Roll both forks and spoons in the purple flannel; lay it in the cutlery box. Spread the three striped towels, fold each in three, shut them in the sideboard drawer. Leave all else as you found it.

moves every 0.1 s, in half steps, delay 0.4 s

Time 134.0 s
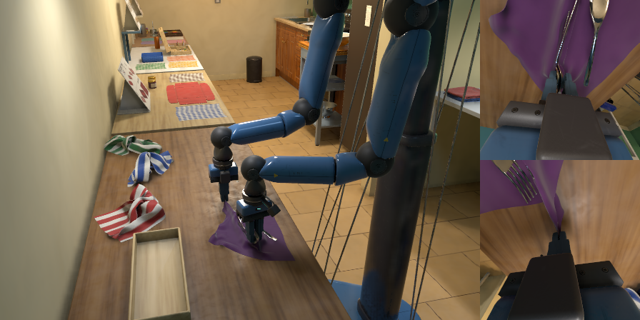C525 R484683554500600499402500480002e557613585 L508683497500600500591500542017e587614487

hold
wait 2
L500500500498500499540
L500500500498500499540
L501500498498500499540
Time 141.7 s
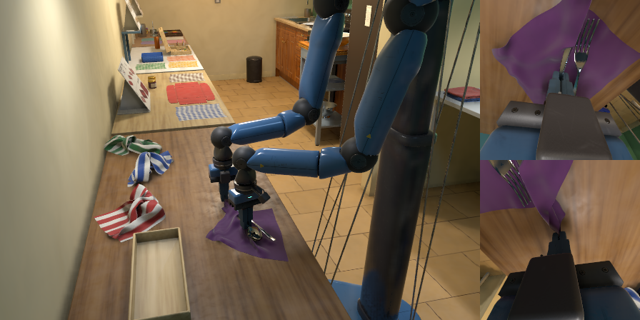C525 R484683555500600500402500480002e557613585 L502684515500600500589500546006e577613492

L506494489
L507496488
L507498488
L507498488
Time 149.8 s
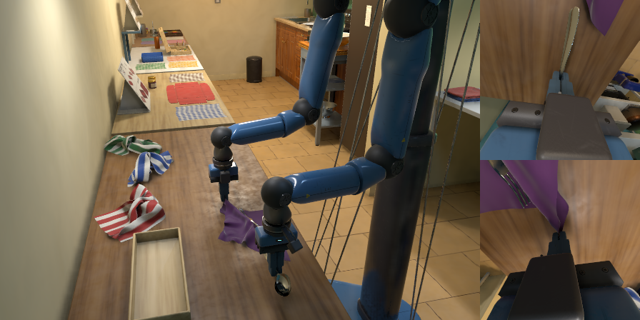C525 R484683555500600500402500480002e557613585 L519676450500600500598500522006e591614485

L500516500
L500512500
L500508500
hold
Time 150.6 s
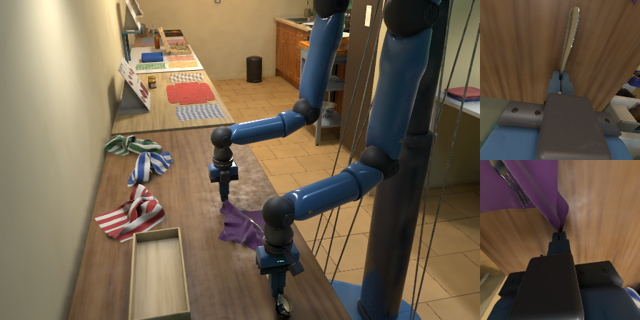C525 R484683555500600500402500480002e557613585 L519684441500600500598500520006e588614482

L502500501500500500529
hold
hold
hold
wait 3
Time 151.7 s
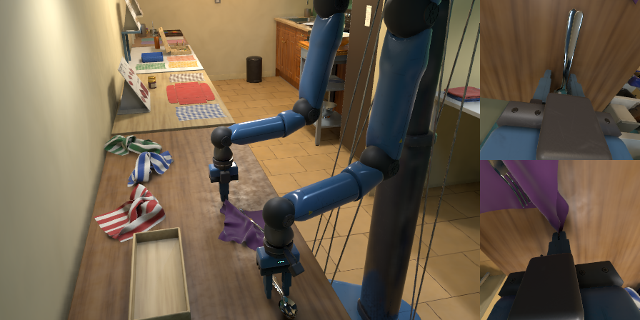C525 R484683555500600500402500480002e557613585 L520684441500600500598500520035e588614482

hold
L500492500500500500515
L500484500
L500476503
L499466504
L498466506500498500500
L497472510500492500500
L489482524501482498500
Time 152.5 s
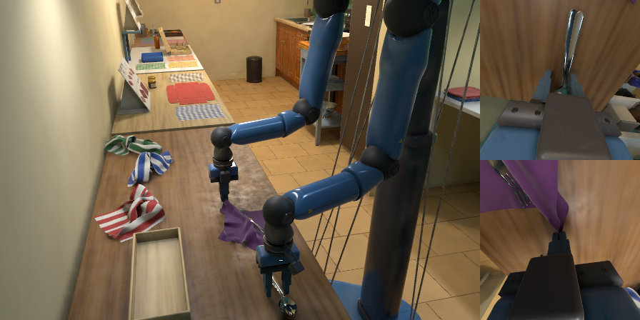C525 R484683555500600500402500480002e557613585 L519682441500600500598500520035e588614482

L478488539501472498500
L469492554500466500500
L461494568500466500500
L453494580502466501500
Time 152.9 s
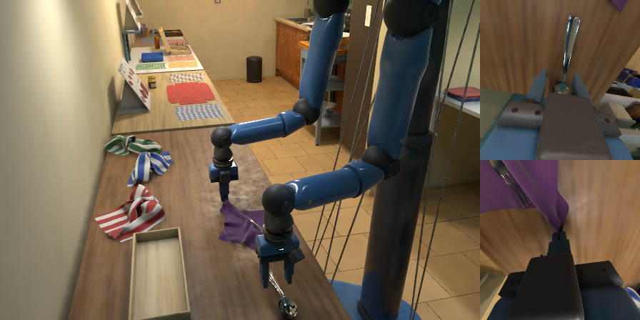C525 R484683555500600500402500480002e557613585 L519675443500600500597500525050e588614483

L449494584502466501500
L449496587500466500500
L449496587500466500500
L453498580502466501500
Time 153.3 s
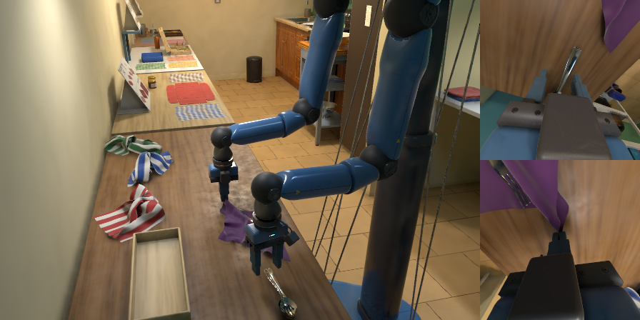C525 R484683555500600500402500480002e557613585 L513674454500600499589500545050e587614483

L459498572502466501500
L465500564502466501500
L469500554502466501500
L473502550502466501500
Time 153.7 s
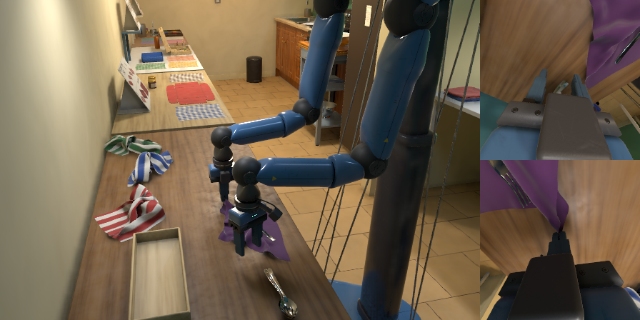C525 R484683555500600500402500480002e557613585 L501673474500600499574500567050e581613484

L476506549503466500500
L475508546501466498500
L478510543500468500500
L481510538502470501500
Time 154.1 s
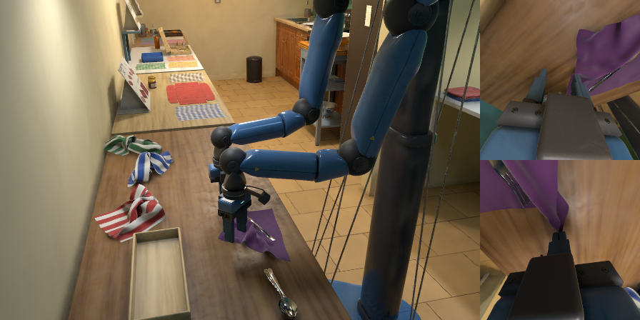C525 R484683555500600500402500480002e557613585 L493673490500600499551501586050e572612487

L484508531502474501500
L490506520500482500500
L494502511500490500500
hold
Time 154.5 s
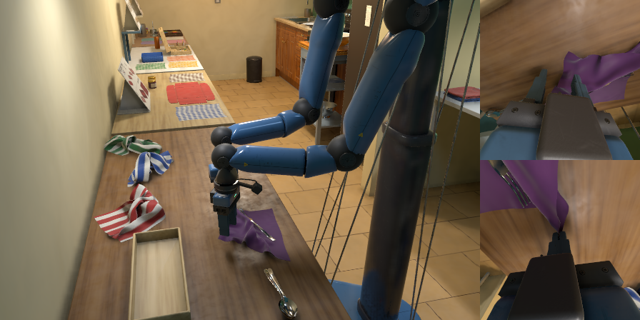C525 R484683555500600500402500480002e557613585 L488675499500600500530500595050e567610490

hold
L500500500
hold
L500500500500498500500
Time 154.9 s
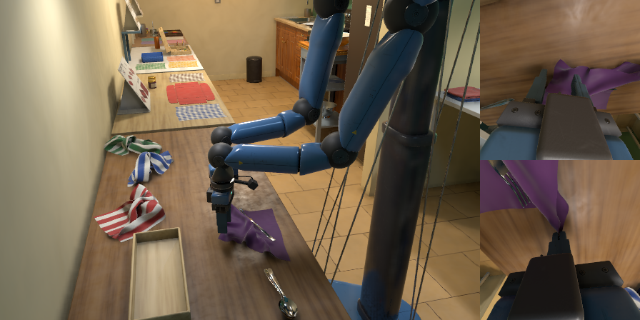C525 R484683555500600500402500480002e557613585 L485676504500600500516500599050e564609491

L499502502500494500500
L495506504500490500500
L492512507500482500500
L488518509500474500500
L490520507500472500500
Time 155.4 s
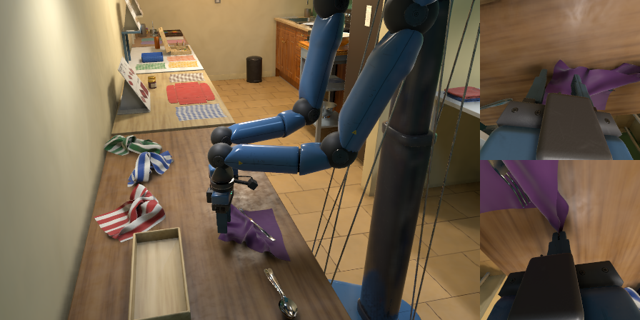C525 R484683555500600500402500480002e557613585 L485676504500600500514500599050e564609491

L495520504499474502500
L499520502
L500518500502496501500
L500518500
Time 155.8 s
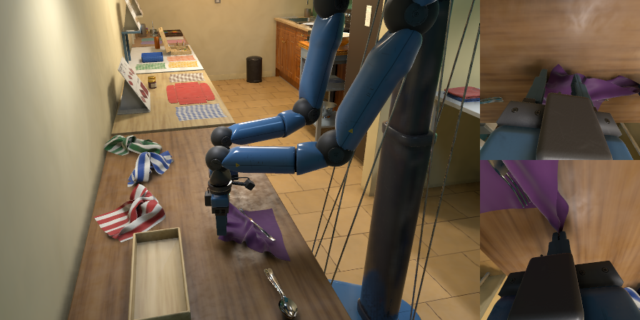C525 R484683555500600500402500480002e557613585 L483680506501600500496500600050e560607492

L500516500500500500500
L500512500
L500508500
L500504500
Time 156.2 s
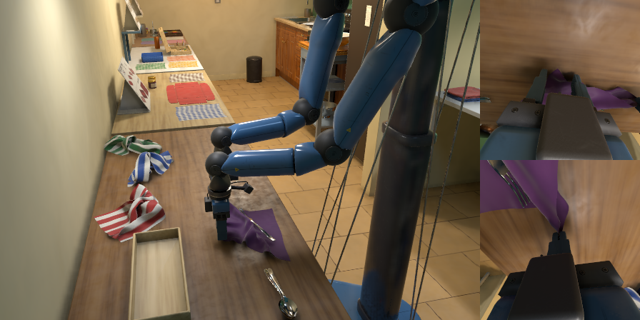C525 R484683555500600500402500480002e557613585 L483684506500600500489500599050e560607492

hold
hold
L500500500500500500496
hold
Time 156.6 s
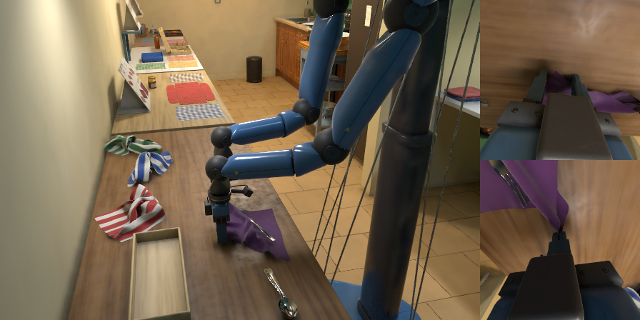C525 R484683555500600500402500480002e557613585 L483687506500600500489500599050e559607493

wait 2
L502498501500500500496
hold
L501500498500500500496
hold
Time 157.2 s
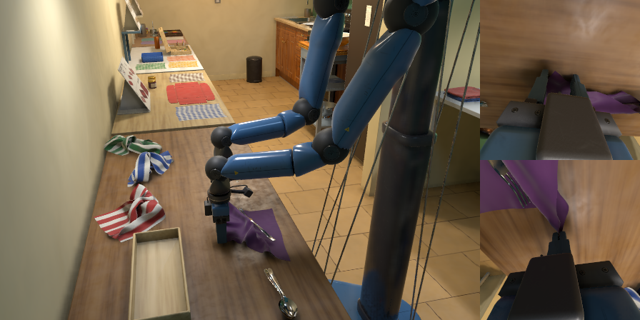C525 R484683555500600500402500480002e557613585 L483687506500600500489500599046e558607493

L500500500500500500496
hold
L500500500500500500496
hold
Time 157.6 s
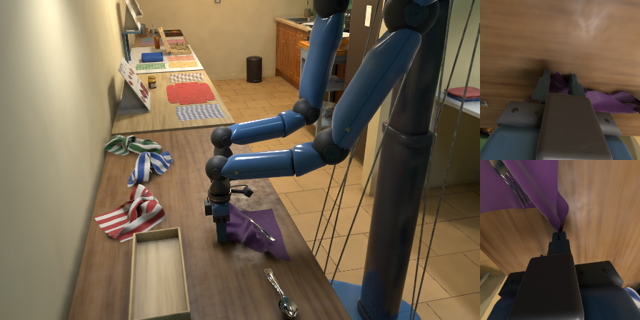C525 R484683555500600500402500480002e557613585 L483687506500600500489500599038e559607493

L500498500500500500496
hold
L500500500500500500496
hold
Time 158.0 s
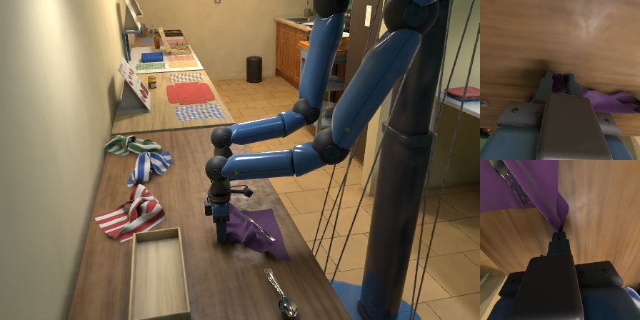C525 R484683555500600500402500480002e557613585 L483687506500600500489500599030e559607493

L502500501500500500496
hold
L500498500500500500496
hold
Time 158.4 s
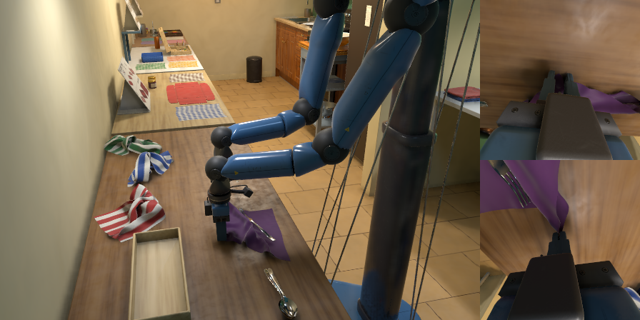C525 R484683555500600500402500480002e557613585 L483687506500600500489500599022e558607493

L500500500500500500496
hold
L500500500500500500497
hold
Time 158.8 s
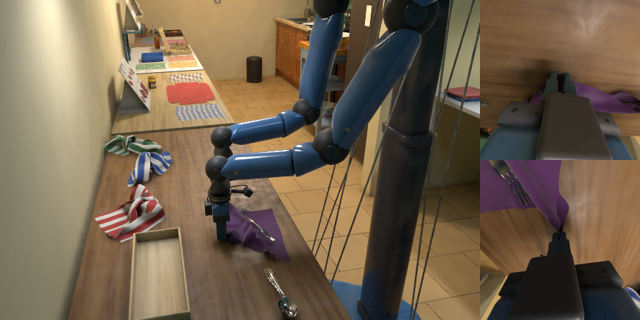C525 R484683555500600500402500480002e557613585 L483687506500600500489500599014e559607493

L500500500500500500497
hold
hold
hold
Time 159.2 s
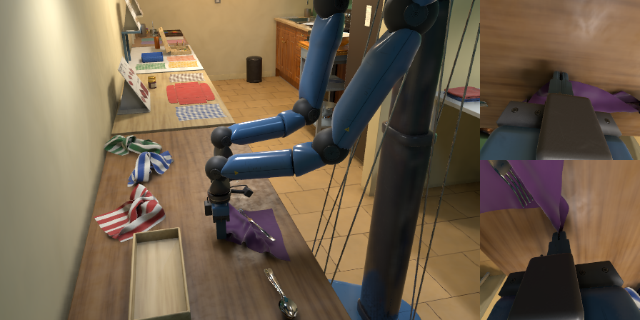C525 R484683555500600500402500480002e557613585 L483687506500600500489500599004e558607493

R498498499 L501496498
R497494498 L499490494500500500505
R494488495 L498484489
R490482493 L499480484500498500500
R489480492 L498476479
R486480489 L495472476500498500500
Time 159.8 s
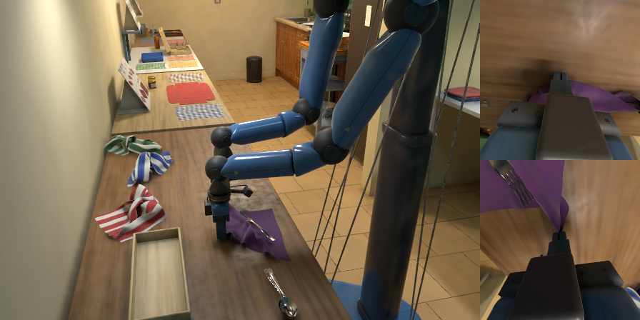C525 R483683555500600500402500480002e557613585 L483686505500600500489500599002e559607492

R484480488 L494474475500498500500
R484484488 L495478476500498500500
R482486487 L494482475500498500500
R482490487 L492486474500498500500
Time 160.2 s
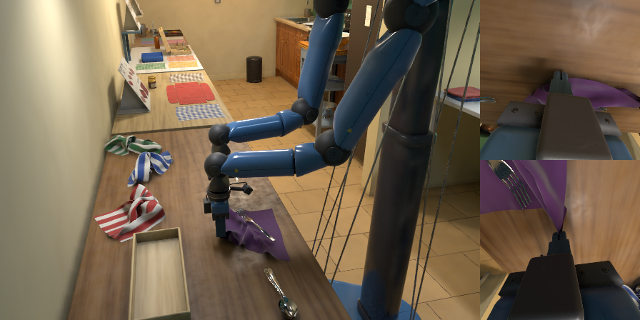C525 R482679553500600500402500480002e555612584 L482682502500600500488500599002e560607491

R482494487 L493492472
R481496486 L493498470498498499500
R481500486 L492500467497496500500
R478502486 L492502464
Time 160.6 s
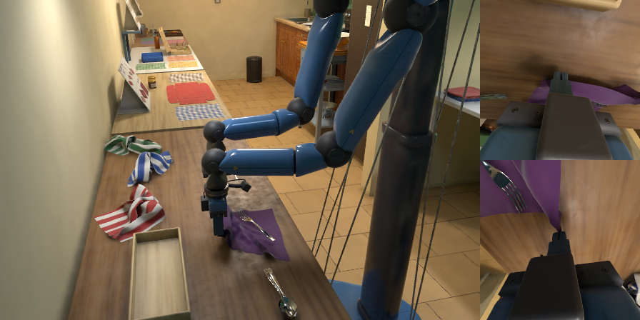C525 R478676550500600500402500480002e551611582 L481677497500600500487500599002e560607489

R476502485 L492504461
R475502486 L490504457496498499500
R474504488 L491506456496496499500
R476506489 L489506454
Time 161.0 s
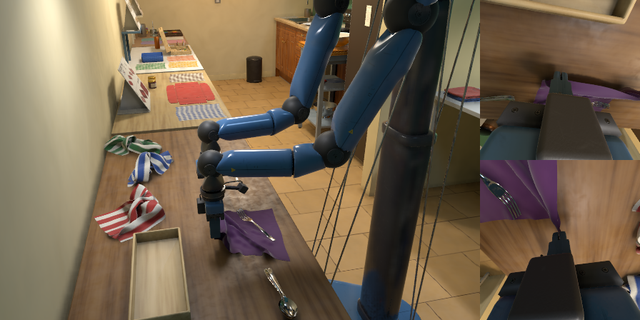C525 R474675546500600499402500480002e546610580 L479676491500600501485499599002e558607488

R474506491 L491508456494498498500
R472508494 L490508457494498498500
R474508498 L488508459
R474508501 L490508460493498500500
